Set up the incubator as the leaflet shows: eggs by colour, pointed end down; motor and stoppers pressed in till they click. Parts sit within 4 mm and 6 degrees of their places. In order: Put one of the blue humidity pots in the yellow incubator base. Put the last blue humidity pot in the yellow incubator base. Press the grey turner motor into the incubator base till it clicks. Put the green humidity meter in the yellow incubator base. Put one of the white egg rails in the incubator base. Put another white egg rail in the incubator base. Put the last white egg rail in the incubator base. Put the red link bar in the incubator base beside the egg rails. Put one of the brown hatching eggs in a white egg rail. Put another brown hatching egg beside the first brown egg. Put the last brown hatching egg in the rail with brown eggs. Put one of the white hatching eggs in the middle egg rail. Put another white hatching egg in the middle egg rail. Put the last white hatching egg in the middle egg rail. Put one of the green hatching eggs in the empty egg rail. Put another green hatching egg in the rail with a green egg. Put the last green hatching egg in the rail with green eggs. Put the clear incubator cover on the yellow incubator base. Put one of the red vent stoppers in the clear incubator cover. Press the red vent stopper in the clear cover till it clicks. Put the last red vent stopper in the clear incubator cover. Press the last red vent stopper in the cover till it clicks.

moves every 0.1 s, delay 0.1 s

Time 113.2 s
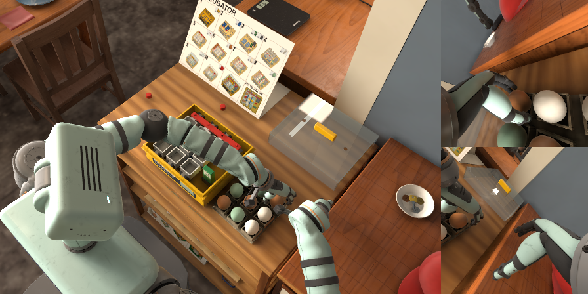C557 R563750354500600500568500573080t512491603i518587605m503588605e550722264 L544778380500600499400500499054t512494605i518427606m504428606e453715407

Lt500489500i500511500m500511500
Lt500492500i500505500m500506500
Lt500500499m500501499
Lt501496499i499503499m500502499
Lt501491499i499506499m500504499
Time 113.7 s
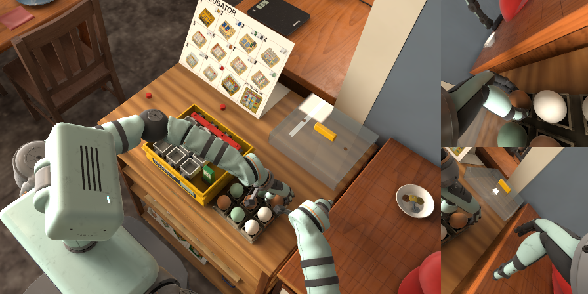C557 R563750354500600500568500573080t512491603i518587605m503588605e550722264 L544778380500600499400500499038t512487605i518436606m504437606e453715407

L498497500t501489499i500506499m500504499
L498490500t500488498i500507499m500505499
L498480500500499500500t500488498i500508499m500506499
L497469501500493500500
L494462504500487500500e500474507
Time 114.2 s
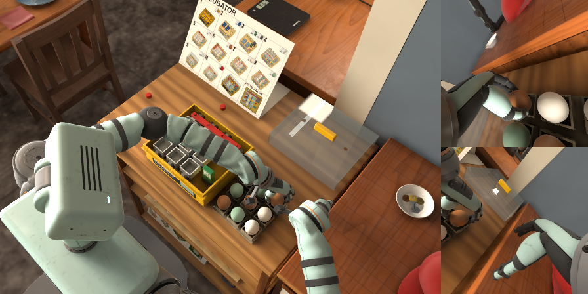C557 R563750354500600500568500573080t512491603i518587605m503588605e550722264 L543774380500600500400500498036t513486605i518438605m503438606e453713408

L488463510500484500500
L481468516500483500500
L475476521500483500500
L472482525500483501500
L470488527500483501500
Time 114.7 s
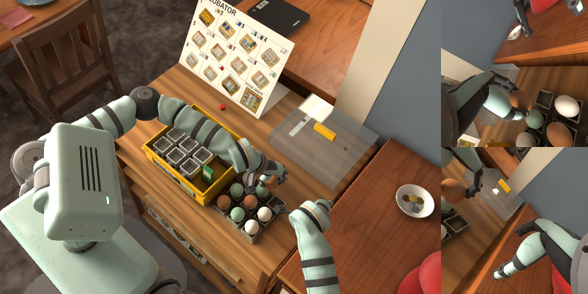C557 R563750354500600500568500573080t512491603i518587605m503588605e550722264 L536757387501600500405501470035t513486605i518438606m503438606e448701416

R499498500 L469493528500483501500
L469496528500483501500
L468498528500482501500
L468499529500482501500e480491513
L468499529500482501500e480490512
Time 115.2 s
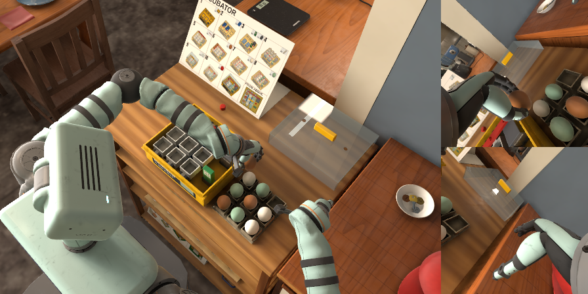C557 R563750354500600500568500573080t512491603i518587605m503588605e550722264 L520754402501600500420501440035t513486605i518438606m503438606e437696425

L468499528500483501500
L468499528500483501500
L468499528500482501500
L469499528500482501500
L469499529500483501500
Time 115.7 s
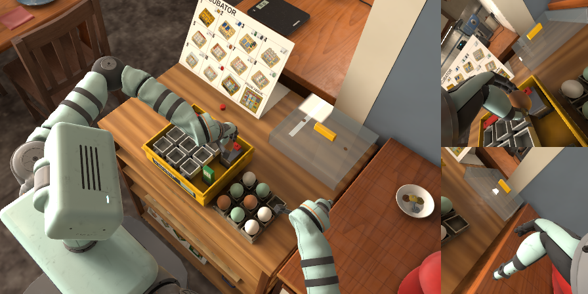C557 R563750354500600500568500573080t512491603i518587605m503588605e550722264 L504754418501600500444500417035t513486605i518438606m503438606e425691432

L468499528500483500500
L468499528500483500500
L468500528500483501500
L469500528500483501500
L469500528500483501500
